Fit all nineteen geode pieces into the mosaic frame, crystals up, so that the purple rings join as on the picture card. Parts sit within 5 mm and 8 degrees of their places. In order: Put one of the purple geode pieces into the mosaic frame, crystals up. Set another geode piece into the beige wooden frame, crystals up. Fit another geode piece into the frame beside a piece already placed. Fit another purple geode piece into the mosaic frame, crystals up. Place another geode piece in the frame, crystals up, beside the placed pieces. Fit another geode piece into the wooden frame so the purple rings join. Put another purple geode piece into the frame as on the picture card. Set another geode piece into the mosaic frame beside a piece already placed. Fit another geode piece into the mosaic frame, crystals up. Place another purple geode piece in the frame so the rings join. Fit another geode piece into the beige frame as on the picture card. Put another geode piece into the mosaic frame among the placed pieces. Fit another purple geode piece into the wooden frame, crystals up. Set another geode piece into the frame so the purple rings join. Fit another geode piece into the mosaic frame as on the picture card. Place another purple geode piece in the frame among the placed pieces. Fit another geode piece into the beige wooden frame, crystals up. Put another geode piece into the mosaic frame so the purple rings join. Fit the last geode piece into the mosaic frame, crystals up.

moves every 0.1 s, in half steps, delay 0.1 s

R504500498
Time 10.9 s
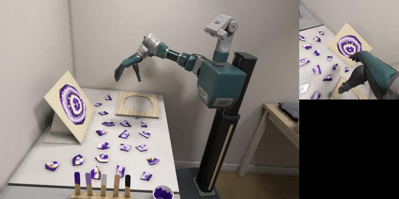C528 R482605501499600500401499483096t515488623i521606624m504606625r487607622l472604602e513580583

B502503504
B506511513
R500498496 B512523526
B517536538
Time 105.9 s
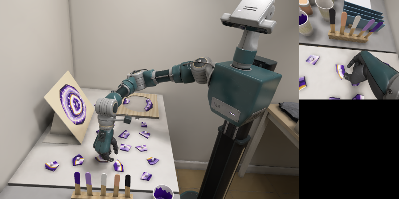C528 R477658417529592527464537414009t515530625i515564626m506544574r490540566l479539560e496605502

R519500507465468528500
R517506506468474527500
R514516504476480523500
R509528504484488514500
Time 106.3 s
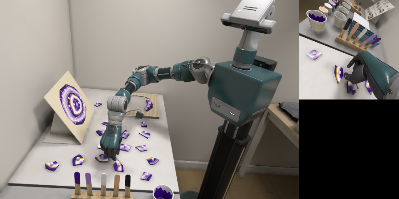C528 R480659417504600505483506402009t515530625i515564626m506544574r490540566l479539560e503603517

R506532502491494506500
R503528499
R504516498
R504506498
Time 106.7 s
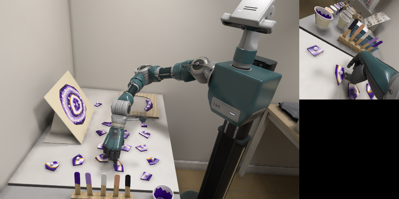C528 R480665417499600500487500401009t515530625i515564626m506544574r490540566l479539560e505604518

R503500499
hold
hold
R506504502502496501500
R509508504502492501500
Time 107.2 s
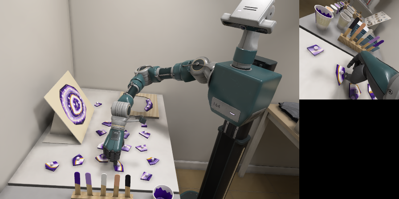C528 R481666417499600500488500401009t515530625i515564626m506544574r490540566l479539560e505605518

R513512506500490500500e500492504
R510514506500490500500t500503500i500496500
R507520504t500505500i501493500
R504528500t500505500
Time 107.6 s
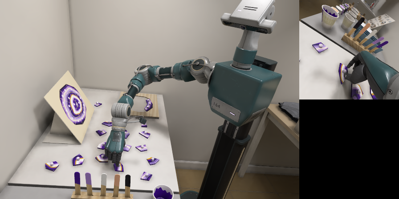C528 R482669419499600500494500400005t515532625i515561626m506544574r490540566l479539560e505604519

R504522500t500505500i501493500
R503512499t500501500
R503506499t501505498i501493497l500500499
Rt501510496i502489495m500500497r500500497l500500498
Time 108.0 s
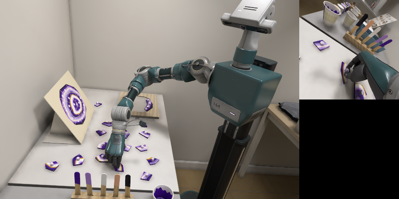C528 R482672418499600500494500400003t515533625i516557627m506544574r490540566l479539560e505605518

Rt501514495i502487494l501500497
Ri502488496m500500497r500500497
R503498502m500500497r500500497l501501497
R503480502m500500497
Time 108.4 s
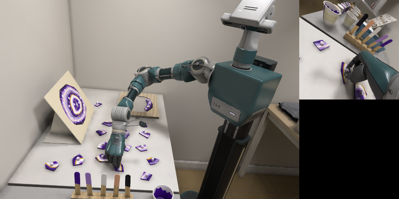C528 R482672419499600500494500400001t515534624i516557626m506544570r491540562l480539556e505605518

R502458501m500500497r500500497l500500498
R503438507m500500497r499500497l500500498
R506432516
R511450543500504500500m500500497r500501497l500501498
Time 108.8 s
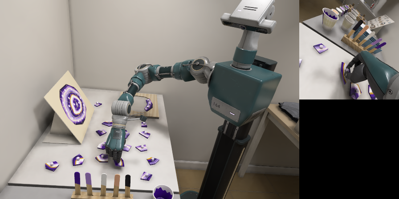C528 R482662421499600500494500400001t515535624i516557626m506544567r490540559l479540554e505600521

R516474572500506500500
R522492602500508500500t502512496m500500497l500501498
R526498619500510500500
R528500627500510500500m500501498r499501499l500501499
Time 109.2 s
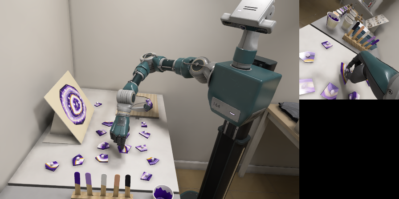C528 R486659440499600500488500401000t515536624i516556626m506544564r491541557l479541552e513584536

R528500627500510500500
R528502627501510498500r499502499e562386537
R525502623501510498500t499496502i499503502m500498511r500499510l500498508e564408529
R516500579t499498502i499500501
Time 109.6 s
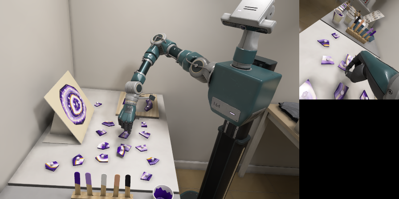C528 R491659467499600500481500402000t516540623i517552625m506544565r490541558l478541553e526560545

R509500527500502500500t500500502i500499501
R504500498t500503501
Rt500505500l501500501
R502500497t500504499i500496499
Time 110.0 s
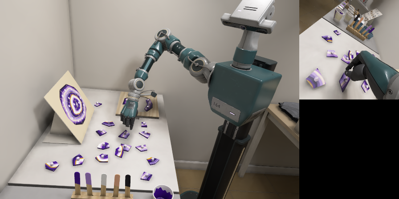C528 R492659471499600500479500402000t515539625i517552626m506543574r490540566l478539559e529558546

Rt501508497i502491497m500500499r500500498l501500499
Rt500506498i501493498m500500497
R502498494502502501500t501504499i501496499r500500498l500500498
R499498487503502502500t500497500i499504500m500500499l500500499
R495498475507504504500t500491500i498513501m500500503r500500501l500500501
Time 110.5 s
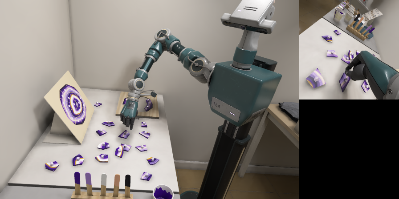C528 R492659471499600500479500402000t515540625i517551626m506543571r490540565l479539558e528558546

R492498461510506506500t500490500i498516501r500500502l500500502
R489498450511508509500i499510499
R486500441511510512500
R479500429515512514500t500499500
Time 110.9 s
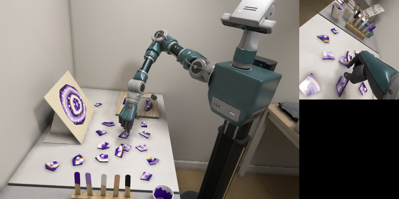C528 R489659463494600508475506403009t515530625i515564626m506543574r490540566l479539559e522564543

R472498418519514519500
R471502412520516520500
R473508413518516521500
R479516432514512516500
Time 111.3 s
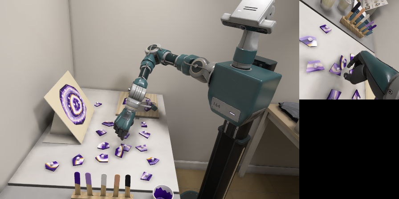C528 R484659449485597519466513407009t515530625i515564625m506543574r490540566l479539560e515582537

R490524460510508511500
R498526484
R502520497
R503512499
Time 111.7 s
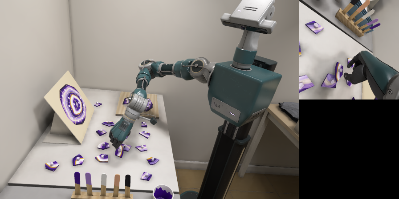C528 R480664439478594527459517410009t515530625i515564625m506543574r490540566l479539560e510599528

hold
hold
hold
R502500501497502493500
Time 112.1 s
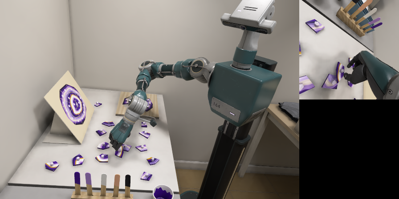C528 R480665439478594527459517410009t515530625i515564625m506543574r490540566l479539560e510600527

R501504503492504483500
R498506503487506472500
R496506502484506466500
R496506502485506469500
